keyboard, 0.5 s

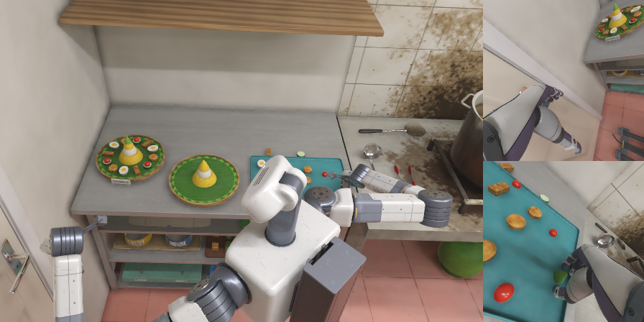R 480 1248 1169, 0 100 0, 8 0 100, 24, tips 15 20 124, 15 74 126, 6 43 74, -10 40 66, -22 39 60. L -451 1023 669, 0 100 0, 72 0 -70, 96, tips 15 12 123, 21 -106 124, 4 -106 125, -13 -107 122, -28 -104 102. Base. Camera 1268, 3 68 73, 100 -4 0

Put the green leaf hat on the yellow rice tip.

R> r1 x11 thumb 0 7 0 index 0 -9 0
